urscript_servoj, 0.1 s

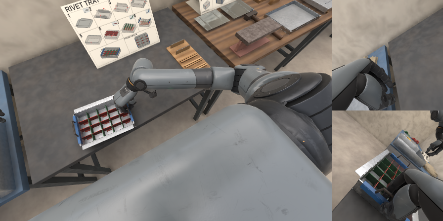R joints 27 44 -54 112 68 -54 -36, 442 -20 849, 3 6 -100, 1 100 6, 3, tips 17 35 123, 24 56 124, 6 54 124, -14 43 57. L joints 41 86 -66 106 44 -44 71, 597 414 950, 0 0 -100, -96 -28 0, 12, tips 16 -32 123, 25 -61 125, 6 -61 125, -13 -40 67. Torso joints 725. Base. Camera 101 -30 1457, 36 -21 -91, -50 -87 0
servoj([0.4707, 0.7655, -0.9346, 1.9611, 1.1845, -0.9497, -0.6226]) # right
rq_move(246) # right
set_thumb([0.017, 0.035, 0.123]) # right
set_index([0.024, 0.056, 0.124]) # right
set_middle([0.006, 0.054, 0.124]) # right
set_ring([-0.014, 0.043, 0.057]) # right
servoj([0.7152, 1.5048, -1.1530, 1.8424, 0.7652, -0.7633, 1.2438]) # left
rq_move(222) # left
set_thumb([0.016, -0.032, 0.123]) # left
set_index([0.025, -0.061, 0.125]) # left
set_middle([0.006, -0.061, 0.125]) # left
set_ring([-0.013, -0.040, 0.067]) # left
set_torso([0.725])
set_base([0.000, 0.000, 0.0000])

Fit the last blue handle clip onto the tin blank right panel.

servoj([0.4701, 0.7656, -0.9357, 1.9573, 1.1843, -0.9492, -0.6244]) # right
rq_move(255) # right
set_thumb([0.019, 0.054, 0.116]) # right
set_index([0.023, 0.047, 0.120]) # right
set_middle([0.006, 0.043, 0.118]) # right
set_ring([-0.013, 0.043, 0.057]) # right
servoj([0.7163, 1.5035, -1.1530, 1.8406, 0.7670, -0.7639, 1.2419]) # left
set_index([0.024, -0.061, 0.125]) # left
set_middle([0.006, -0.061, 0.124]) # left
set_ring([-0.013, -0.040, 0.066]) # left
